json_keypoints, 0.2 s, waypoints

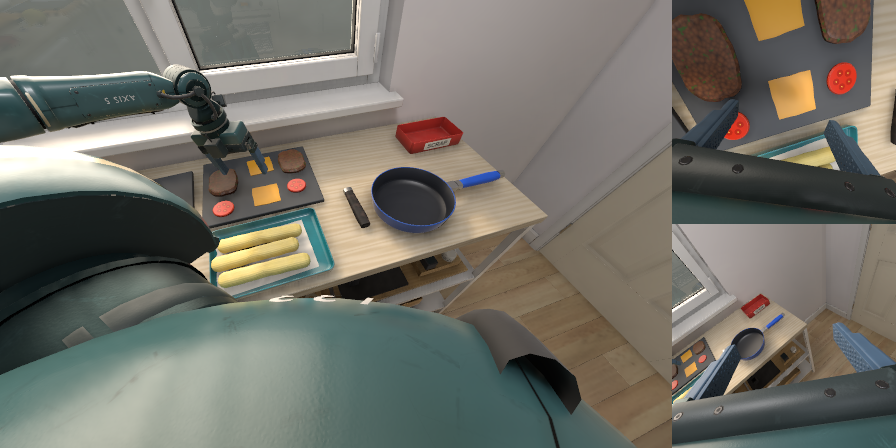R 302 -305 1386, 85 27 -46, 28 -96 -5, 110. L 385 493 971, 17 -9 -98, 38 -91 15, 102. Base. Head 31 52. Camera 93 39 1368, 52 32 -79, 52 -85 0
{"right": {"points": [199.9, -337.5, 1440.7, 283.7, -243.0, 1389.1, 319.5, -367.8, 1382.3]}, "left": {"points": [364.8, 503.6, 1089.1, 408.6, 437.4, 980.4, 362.3, 548.6, 962.3]}, "base": [0.0, 0.0, 0.000], "head": [0.549, 0.909]}

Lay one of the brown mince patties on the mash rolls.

{"right": {"points": [199.8, -337.4, 1440.5, 283.6, -242.8, 1388.9, 319.3, -367.6, 1382.1]}, "left": {"points": [363.4, 537.6, 1086.4, 410.5, 480.5, 974.0, 346.2, 583.2, 961.0]}}
